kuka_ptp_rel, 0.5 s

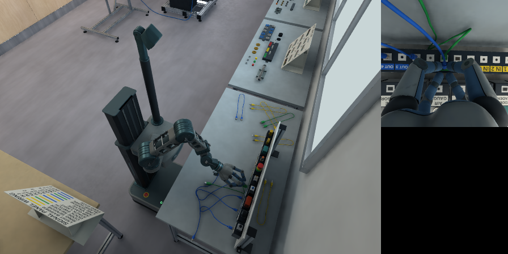R joints 75 -112 43 120 38 -35 -6, 619 2 98, 90 4 -44, 27 74 62, 17, tips 0 -19 157, 20 0 157, 0 17 155, -16 0 155. Torso joints 581. Base. Camera 589 -611 1385, -27 53 -81, 90 44 -1

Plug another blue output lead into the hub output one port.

PTP_REL {A1 1.44, A2 -3.11, A3 5.93, A4 -3.86, A5 6.28, A6 -1.56, A7 6.83}
GRIP(20.3)
SET_thumb({thumb_x 0.0, thumb_y -4.2, thumb_z 1.2})
SET_index({index_x 6.6, index_y 0.0, index_z 2.2})
SET_ring({ring_x -0.9, ring_y 0.0, ring_z 0.0})
